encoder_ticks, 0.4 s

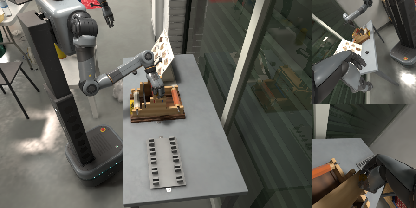R joints -20 12 5 122 -24 -104 87, 317 -466 210, 0 0 -100, -17 -99 0, 19, tips 16 29 123, 25 64 124, 6 65 124, -13 40 59. L joints 34 73 -40 73 122 -82 -104, 517 417 246, 8 -9 -99, 16 98 -7, 52, tips 17 -12 124, 27 -81 125, 6 -81 125, -13 -40 66. Torso joints 850. Base. Camera -322 -1236 1105, 45 56 -70, 78 -63 0
1819,2184,2109,3433,1779,868,3040,19,16,29,123,25,64,124,6,65,124,-13,40,59,2437,2874,1597,2880,3440,1110,870,52,17,-12,124,27,-81,125,6,-81,125,-13,-40,66,850,0,0,2048

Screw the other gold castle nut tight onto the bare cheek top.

1873,2157,2128,3392,1748,796,3109,25,16,26,123,25,67,124,6,68,125,-13,40,62,2437,2875,1598,2881,3441,1109,870,52,17,-13,124,27,-81,125,6,-81,125,-13,-40,66,850,0,0,2048
